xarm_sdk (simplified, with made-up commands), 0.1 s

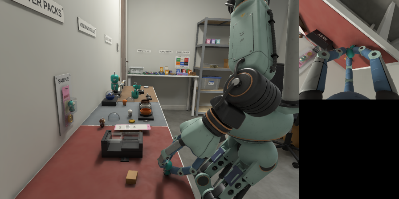R 388 438 36, 53 -29 -80, 9 95 -29, 21, tips 0 -17 147, 17 10 147, -17 10 147. Base. Camera 460 822 295, -4 -97 -24, -100 4 3
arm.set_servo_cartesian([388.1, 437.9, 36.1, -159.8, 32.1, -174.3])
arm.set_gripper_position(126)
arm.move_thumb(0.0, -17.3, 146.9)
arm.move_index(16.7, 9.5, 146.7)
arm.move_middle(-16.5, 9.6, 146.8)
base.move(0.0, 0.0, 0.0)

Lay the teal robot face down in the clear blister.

arm.set_servo_cartesian([388.1, 437.8, 36.1, -159.8, 32.1, -174.3])
arm.set_gripper_position(38)
arm.move_thumb(0.0, -14.1, 145.3)
arm.move_index(13.0, 7.3, 144.7)
arm.move_middle(-12.6, 7.5, 144.8)
